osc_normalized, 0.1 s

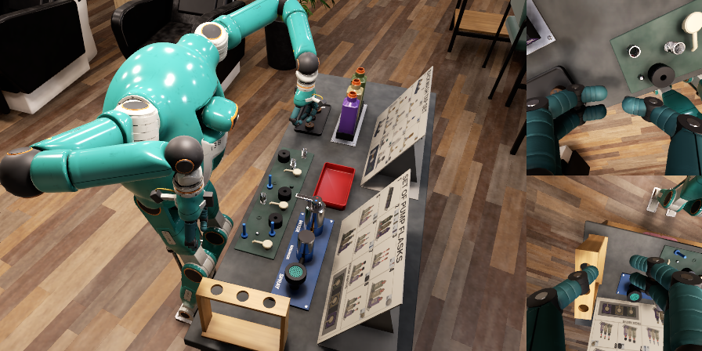R 269 -434 1092, 0 0 -100, -26 97 0, 36, tips 0 -27 145, 12 26 147, -12 26 147. L 342 273 922, 0 0 -100, -44 -90 0, 15, tips 0 17 129, 12 -15 130, -12 -15 131. Base. Camera 605 -985 1866, -23 69 -69, 95 31 0

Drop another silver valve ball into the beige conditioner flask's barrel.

[0.000, 0.000, 0.000, 0.000, 0.000, 0.000, 0.43, 0.000, 0.000, 0.000, 0.000, 0.000, 0.000, 0.000, 0.000, 0.000, -0.056, -0.074, -0.071, -0.002, -0.005, -0.227, 0.77, 0.000, 0.000, 0.000, 0.000, 0.000, 0.000, 0.000, 0.000, 0.000, 0.000, 0.000, 0.000]
